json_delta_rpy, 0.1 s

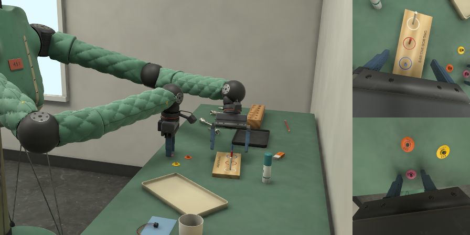R 798 -48 839, 0 0 -100, 9 -100 0, 48. L 1015 -38 873, 5 -50 -87, -100 -9 0, 110. Camera 1202 -1436 1391, -26 92 -28, 96 27 2

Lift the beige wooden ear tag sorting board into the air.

{"right": {"position": {"x": 0.1, "y": 0.2, "z": -2.3}}, "left": {"position": {"x": 0.1, "y": 0.2, "z": -4.2}}}
